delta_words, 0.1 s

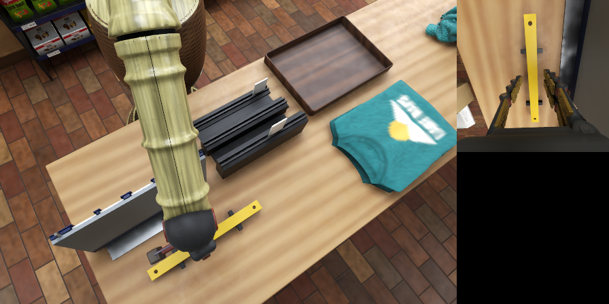R -34 749 74, 0 100 1, -54 -1 84, 52. Camera 1627, 5 92 39, 100 -6 0

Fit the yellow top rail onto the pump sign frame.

R right 2 down 9 tipaway 0
